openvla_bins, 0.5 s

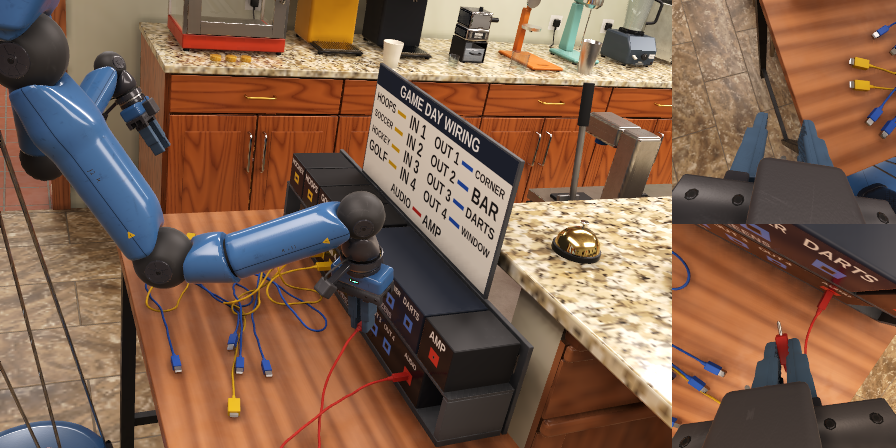R 46 167 1271, 3 81 58, 85 29 -45, 11. L -439 -194 1841, 47 82 32, -10 41 -91, 34. Base. Camera 1662, 14 -89 -44

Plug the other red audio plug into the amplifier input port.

155 145 95 121 189 165 0 128 128 128 128 128 128 92 128 128 128
